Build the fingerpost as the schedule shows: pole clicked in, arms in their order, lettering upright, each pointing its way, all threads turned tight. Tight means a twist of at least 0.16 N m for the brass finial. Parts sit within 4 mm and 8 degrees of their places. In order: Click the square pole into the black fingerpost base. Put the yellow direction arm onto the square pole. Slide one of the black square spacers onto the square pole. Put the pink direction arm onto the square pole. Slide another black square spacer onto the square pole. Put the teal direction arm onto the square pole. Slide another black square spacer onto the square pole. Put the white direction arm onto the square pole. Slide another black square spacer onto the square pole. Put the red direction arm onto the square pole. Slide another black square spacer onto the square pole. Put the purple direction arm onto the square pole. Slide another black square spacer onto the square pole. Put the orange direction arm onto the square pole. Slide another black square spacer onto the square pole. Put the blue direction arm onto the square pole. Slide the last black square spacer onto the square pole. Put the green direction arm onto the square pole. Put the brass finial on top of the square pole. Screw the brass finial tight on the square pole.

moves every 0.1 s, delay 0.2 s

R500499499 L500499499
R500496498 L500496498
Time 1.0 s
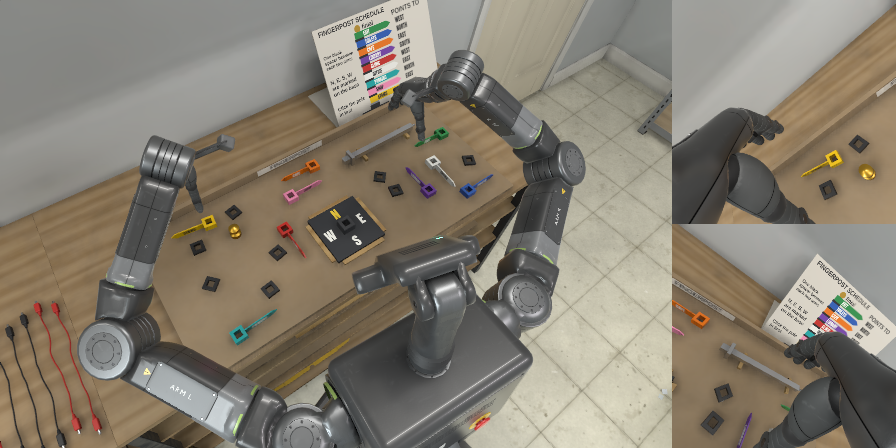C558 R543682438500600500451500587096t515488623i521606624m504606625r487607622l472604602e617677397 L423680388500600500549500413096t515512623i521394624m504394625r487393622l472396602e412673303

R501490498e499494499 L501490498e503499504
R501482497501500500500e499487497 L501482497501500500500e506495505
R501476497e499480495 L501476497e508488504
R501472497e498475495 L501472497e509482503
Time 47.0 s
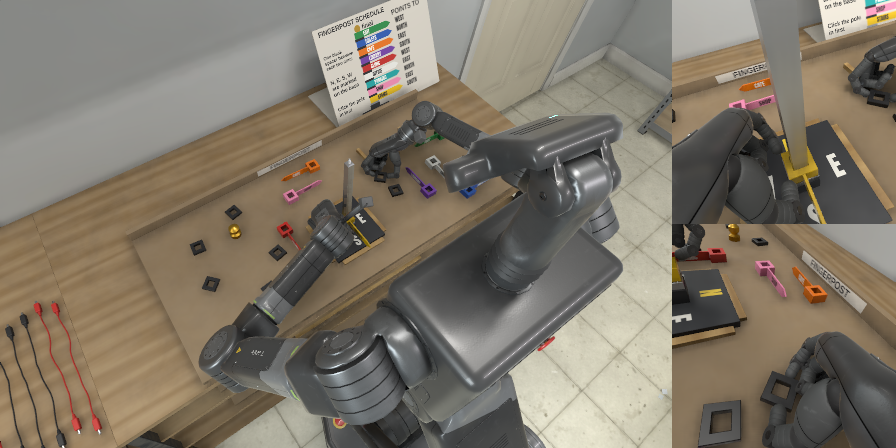C558 R533747446493590457401500517019t517522606i517568608m506543574r490540566l478539559e613694410 L503732399538589526556500417021t517478607i517430608m506455563r490458556l478458550e450701303

R499498499t500511497i501490496m500500497l501500497 L442475479498509503500m500500506r500501505l500501503e466457464
R499487498t500513496i502488495m500500497r500500497 L441475481498510504500m500501505e471455464
R498473497500499500500t501511497i502490496m500500497r500500497l501500497 L439475481498510504500m500501504r500500504l500500502
R493457492500494501500t500507498i501493498m500500497 L440475480498510504500
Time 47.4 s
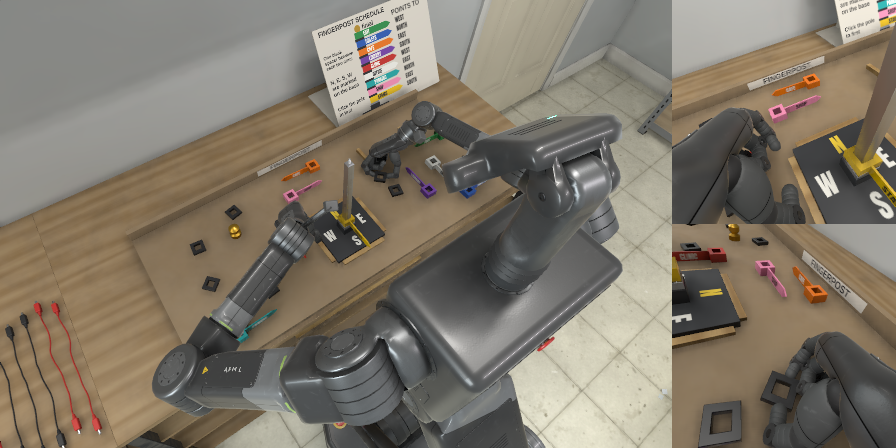C558 R533747446493590457401500517018t517523606i517568607m506544571r490540564l479539557e613695410 L482723390537591521549500413026t516481607i516425608m506455570r490460561l478460556e436687290

R487447484500489501500t500505498i501494498m500500497r500500497l500501498 L441476480498510504500m500500501r500500502
R482440478500485500500t500506498m500500497l500500498 L443476481498510504500r500500502l500500502
R480438476500483499500t500507498i501492497m500500497r500501497l500500498 L446478482499510504500
R479437475500482500500t500508497i501491496m500500497l500501498e477478517 L456482485499508504500
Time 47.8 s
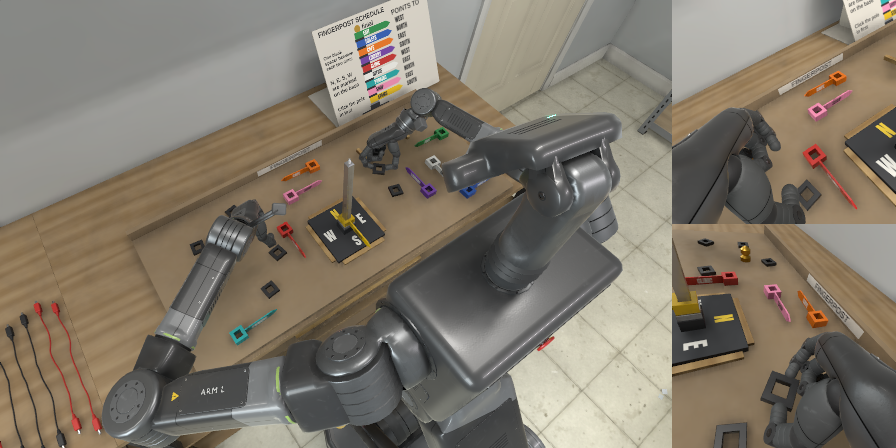C558 R530732443496590456400500509017t517524607i517568608m506544568r490540560l479539554e614690412 L457713382534593513536500407025t516481607i516426608m506456574r490460565l478460558e428670276

R479437475500483500500t501509497i502490496r500501498 L468486489499506503500l501501501
R480438475499483500500t501511496i502489495m500501498r500501498l500501499 L484491494
R479438475499483500500t501512496i502488495l500501499
R479439474500482500500t501510496i502489495m500501499r500501499 L501499499
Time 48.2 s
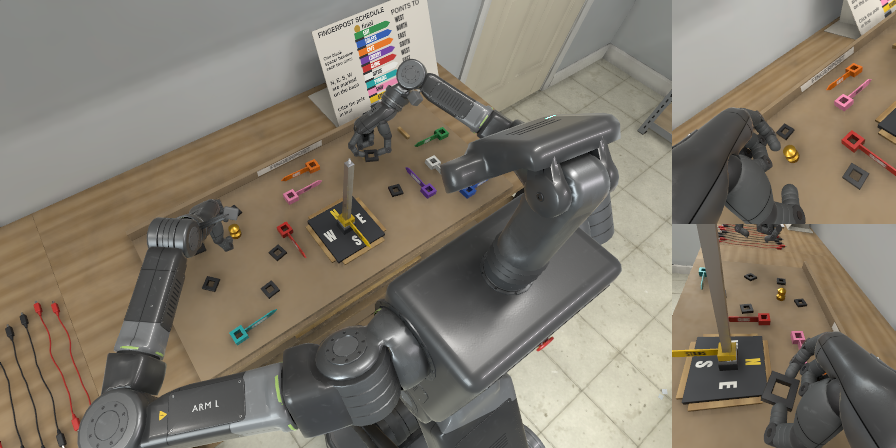C558 R522707433507590457401500485017t517524607i517568608m506544564r490541558l479541552e605682419 L438706376530595508526500403025t516481607i516426608m506456574r490460566l478461559e427663270

R479440473500482500500t500507497i501492497r499502499l500501499
R476448469499483500500t500505498i501494498e458471505
R472460465499484500500e462470502
R474479467500487500500e469479499
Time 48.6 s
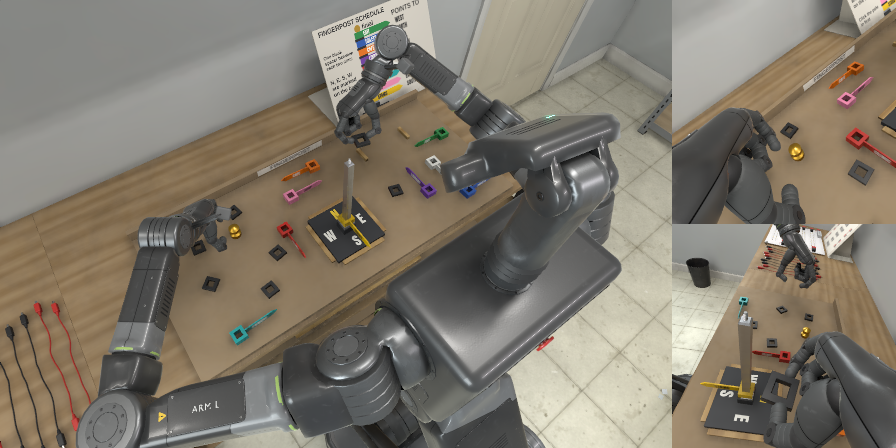C558 R513682423517590460408500461018t517524607i517568608m506545563r490542556l478542551e589672423 L437705375530595508525500403025t516481607i516426608m506456574r491460566l479461560e427663270

R479494474500492500500
R489502485
R497501495500499501500
R502500500
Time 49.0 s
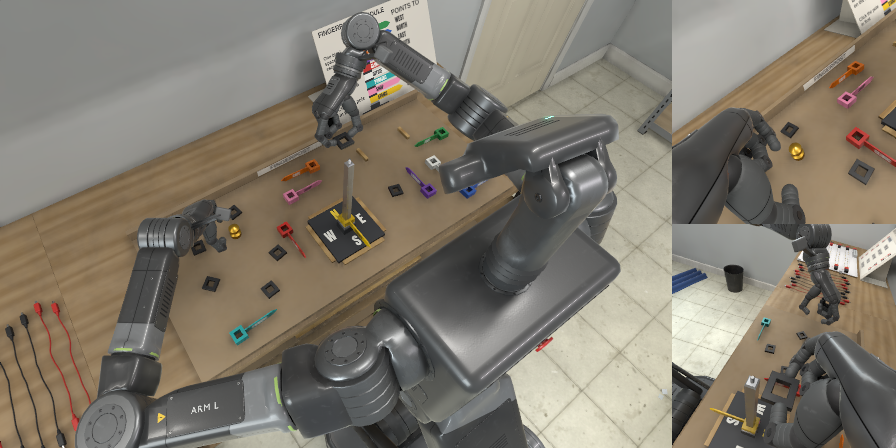C558 R503672410525590464416501445018t517524607i517568608m506545563r490543556l478542551e576663423 L437705375530595508525500403025t516481607i516426608m506456574r491460566l479461560e427663269

hold
R502499499
hold
R504499495
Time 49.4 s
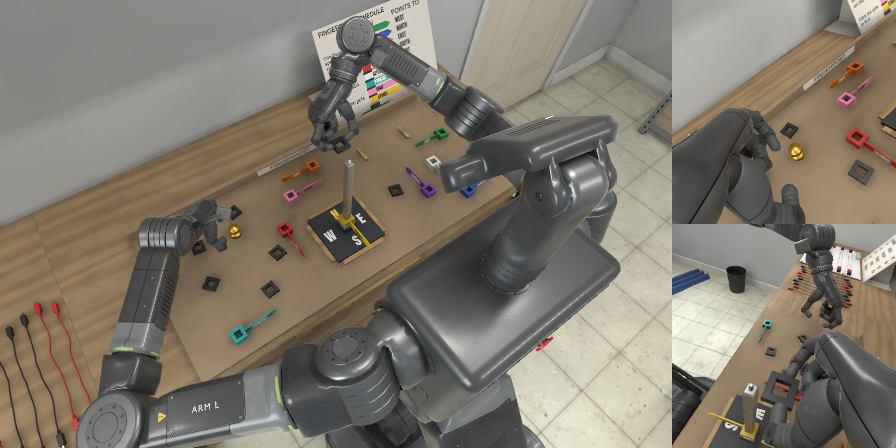C558 R502673409524590464417500444018t517524607i517568608m506545563r490543556l478542551e575664423 L437705375530595508525500403025t516481607i516426608m506456574r491460566l479461560e427663270

R509500489499500501500
R513500484499501501500
R514500484
R510502487499501500500
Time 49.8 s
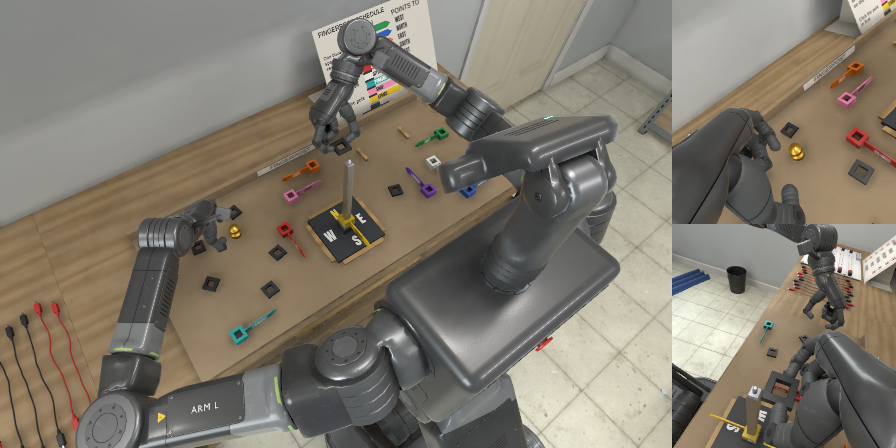C558 R503673407524590464417500444018t517524607i517568608m506545563r490543556l478542551e577665423 L437705375530595508525500403025t516481607i516426608m506456574r491460566l479461560e427663269

R506507493
R502510497
R501512500
R502512500
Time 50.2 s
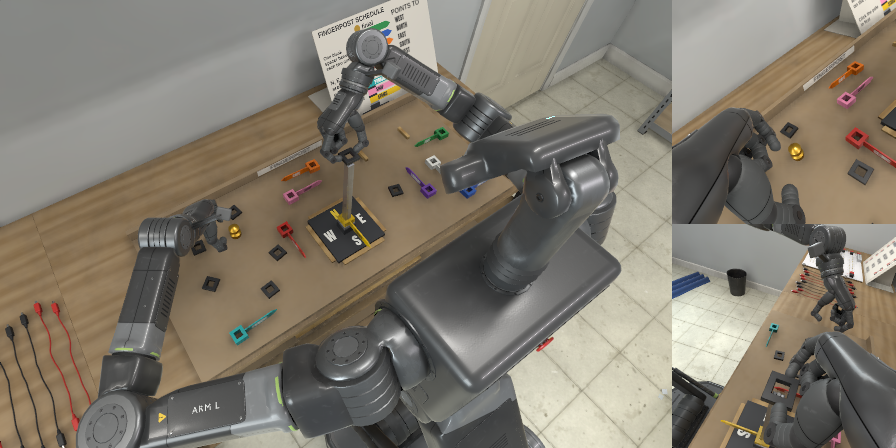C558 R507675402523590462416499445018t517524607i517568608m506545563r490543556l478542551e581668423 L437705375530595508525500403025t516481607i516426608m506456574r491460566l479461560e427663269

R502512500
R502515499
R501523499t500506498i501493497
R501532499t501507498i501492497
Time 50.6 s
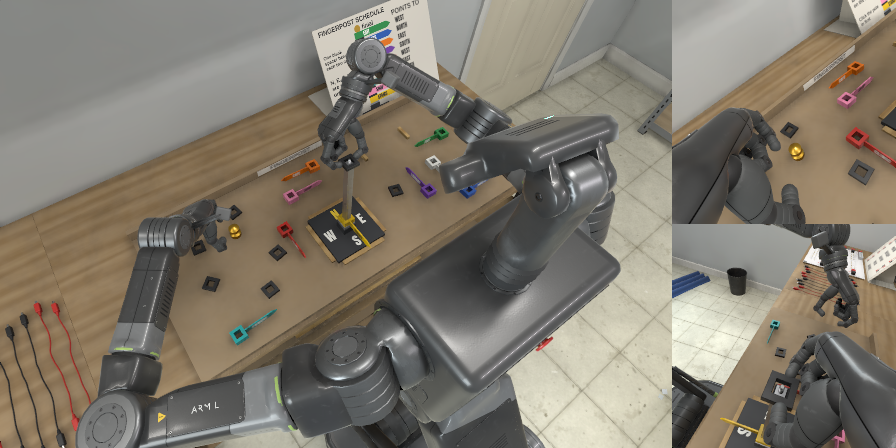C558 R507679402523590462416499445018t517524606i517568608m506545563r490543556l478542551e582671422 L437705375530595508525500403025t516481607i516426608m506456574r491460566l479461560e427663270

R501542500t501509497i501491496
R501549499t501507497i501492497
R501552499t501509497i502491497e509520491
R501551499500500501500t501510496i502490496
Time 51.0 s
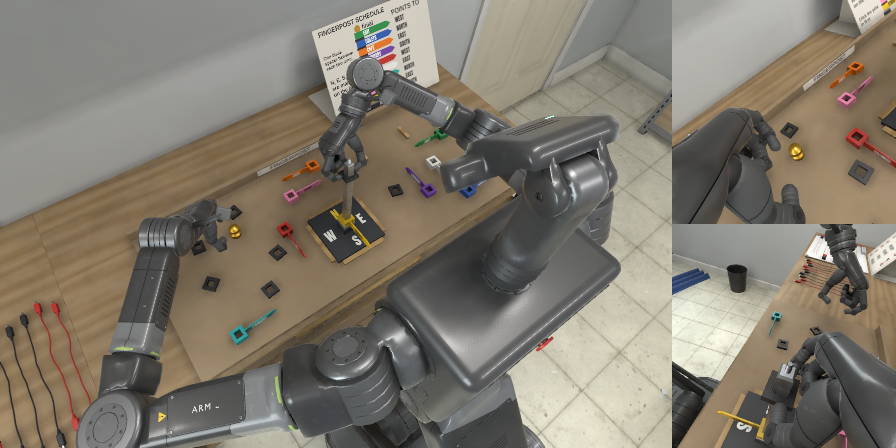C558 R507692402524589462416499445018t517524607i517568607m506545563r490543556l478542551e584678420 L437705375530595508525500403025t516481607i516426608m506456574r491460566l479461560e427663270

R500551500t501511496i502489496
R500551499i502488495
R501547499
R501539499
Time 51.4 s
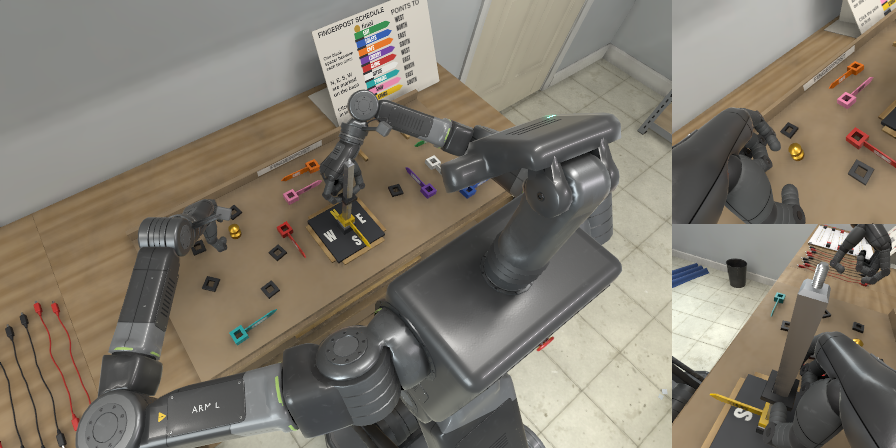C558 R507714402523589462416498445018t518524607i518568608m506545563r490543556l478542551e587686416 L437705375530595508525500403025t516481607i516426608m506456574r491460566l479461560e427662270

R501526499
R501514499t500510496i501490496
R501505499t500509497i501491497
Rt501510496i501490496
